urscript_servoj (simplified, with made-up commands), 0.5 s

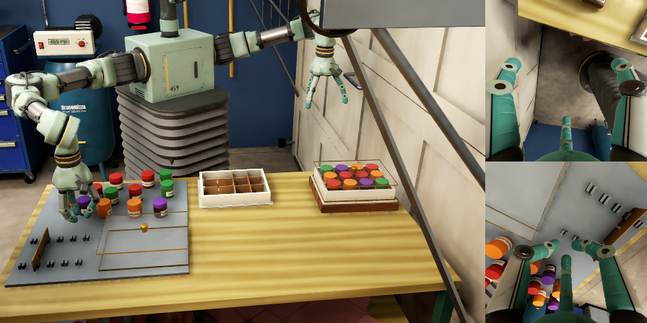R joints 105 74 -110 81 -116 102 -83, 451 -557 94, 0 2 -100, -54 -84 -2, 22, tips 0 -19 147, 16 10 147, -16 10 147. L joints 115 51 -100 97 -114 120 -73, 489 306 235, 0 0 -100, 22 -98 0, 142, tips 0 82 147, 71 -41 147, -71 -41 147. Torso joints 286. Base. Camera 1525 -884 769, -69 56 -45, 63 78 0
right: servoj([1.8296, 1.2853, -1.9192, 1.4051, -2.0192, 1.7830, -1.4553])
right: rq_move(216)
right: set_thumb([0.000, -0.019, 0.147])
right: set_index([0.016, 0.010, 0.147])
right: set_middle([-0.016, 0.010, 0.147])
left: servoj([1.9984, 0.8916, -1.7504, 1.6910, -1.9978, 2.0880, -1.2708])
left: rq_move(0)
left: set_thumb([0.000, 0.082, 0.147])
left: set_index([0.071, -0.041, 0.147])
left: set_middle([-0.071, -0.041, 0.147])
set_torso([0.286])
set_base([0.000, 0.000, 0.0000])

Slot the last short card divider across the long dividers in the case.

right: servoj([1.7453, 1.2582, -1.9293, 0.9834, -1.9469, 1.7308, -1.8290])
right: set_middle([-0.017, 0.010, 0.146])
set_base([0.000, 0.000, 0.0003])
